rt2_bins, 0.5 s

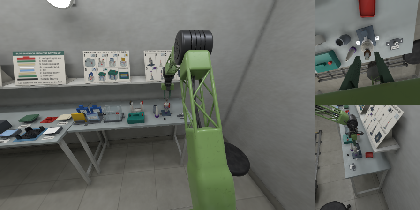R 908 0 988, -1 0 -100, 0 -100 0, 36. Base. Camera 30 185 1447, 85 -9 -52, -11 -99 0

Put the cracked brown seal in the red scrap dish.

0 129 128 110 128 128 128 166 128 128 128
